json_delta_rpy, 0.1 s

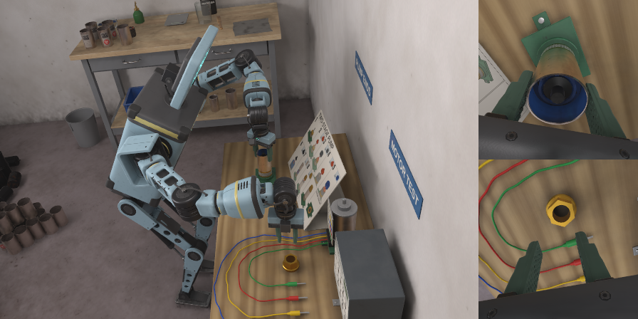R 603 -481 151, -1 0 -100, 100 2 -1, 40. L 457 -5 122, 0 1 -100, -88 47 0, 58. Base. Camera 744 -1455 1256, -21 77 -61, 98 17 -12

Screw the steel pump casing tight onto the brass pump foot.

{"left": {"position": {"x": -0.8, "y": -0.5, "z": -0.1}, "rotation": {"roll": 0.0, "pitch": 0.0, "yaw": -12.2}, "grip": 0.44}}
